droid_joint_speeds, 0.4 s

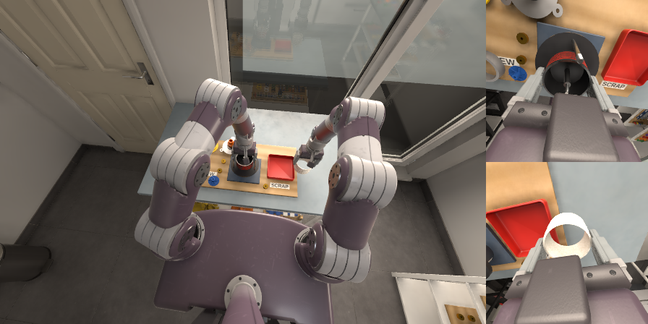R joints 7 48 27 81 0 24 -7, 482 -241 104, 0 0 -100, -1 -100 0, 84. L joints -19 45 21 91 1 22 19, 452 53 132, 1 -1 -100, 0 -100 1, 84. Torso joints 846. Base. Head 7 60. Camera 10 7 884, 49 6 -87, 12 -99 0

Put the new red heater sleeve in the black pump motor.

[0.00, 0.01, 0.00, -0.01, 0.00, 0.01, 0.00, 0.21, 0.00, 0.05, 0.00, -0.04, 0.00, -0.02, 0.00, 0.21, 0.000, 0.000, 0.000, 0.000, 0.00, 0.00]
